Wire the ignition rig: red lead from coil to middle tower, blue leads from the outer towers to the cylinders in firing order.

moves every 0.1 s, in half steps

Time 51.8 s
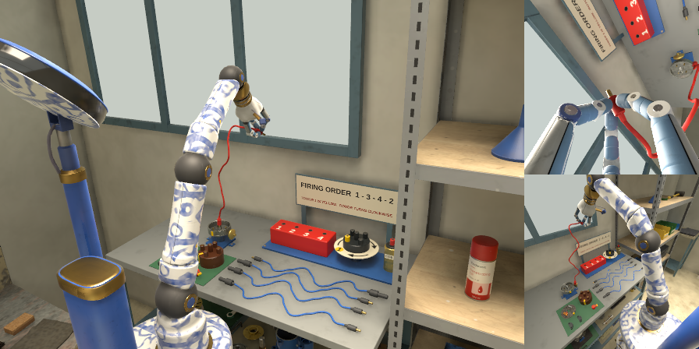C521 R494597601526579556404525510009t500493645i515507646m488507645e453597506

R500500500498500501500t501505497
Rt501505498
Rt502505498i481494490m510495495
Rt502505498
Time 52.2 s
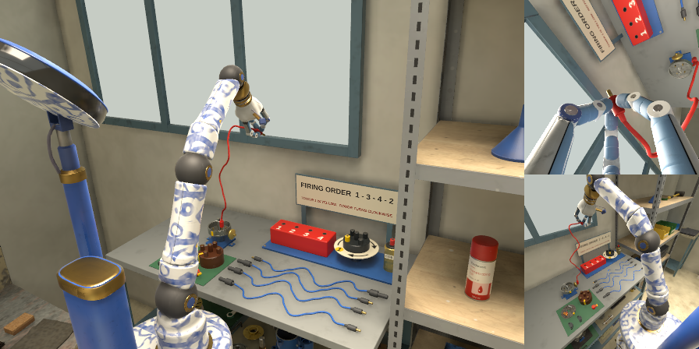C521 R494597601526579556404524510009t500493645i515507646m487507645e454597507

Rt502505497
Rt502505497
Rt502505497
Rt502505497
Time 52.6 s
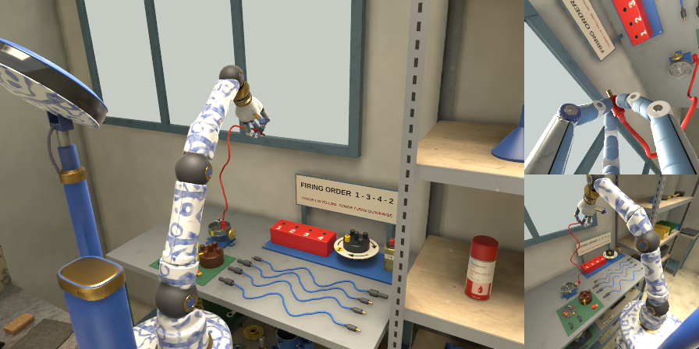C521 R494597601526579556404524510009t500493645i514507646m487507646e454598507

Rt502505497i481494489
Rt502505497
Rt502505498
Rt502505498
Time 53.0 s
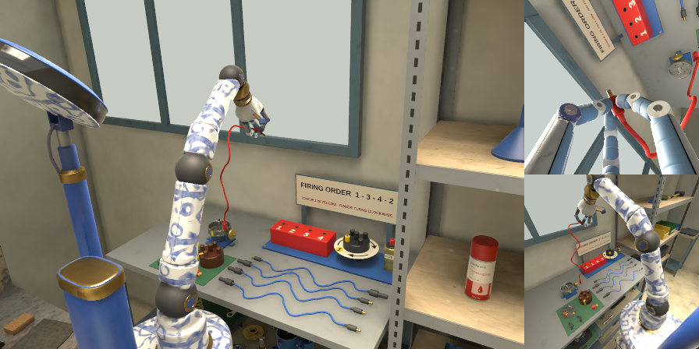C521 R494597601526579556404524510009t500493645i514507646m487506646e454598507

Rt502505498
Rt502505497
Rt502505497m511496494
Rt502505497
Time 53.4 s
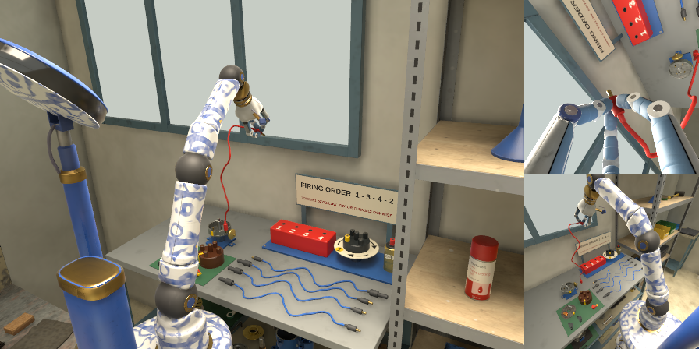C521 R494597601526579556404524510009t500493645i514507646m487506646e454598507

Rt502505498
Rt502505498
Rt502504498
Rt502505498m511496495
